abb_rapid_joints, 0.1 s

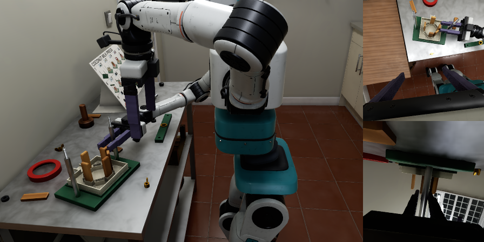R joints 36 24 -58 88 130 -23 93, 511 113 108, 30 96 0, -96 30 0, 30. L joints 2 127 28 124 136 -85 42, 307 273 300, 6 -5 -100, -3 -100 5, 128. Torso joints 384. Base. Camera 92 927 641, 16 -87 -46, -99 -14 -7
T_ROB_R: MoveAbsJ [36.0,24.2,-57.7,88.5,130.0,-23.3,92.7], vmax, fine, tool0;
T_ROB_R: g_MoveTo 29.8;
T_ROB_L: MoveAbsJ [1.7,127.2,28.4,123.9,136.5,-85.2,41.6], vmax, fine, tool0;
T_ROB_L: g_MoveTo 128.0;
Set_torso [384.0];
Set_base [0.0,0.0,0.0];

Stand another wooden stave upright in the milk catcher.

T_ROB_R: MoveAbsJ [40.8,27.6,-60.9,93.5,128.9,-19.7,99.6], vmax, fine, tool0;
T_ROB_L: MoveAbsJ [5.8,117.6,24.7,124.9,130.0,-83.9,37.1], vmax, fine, tool0;
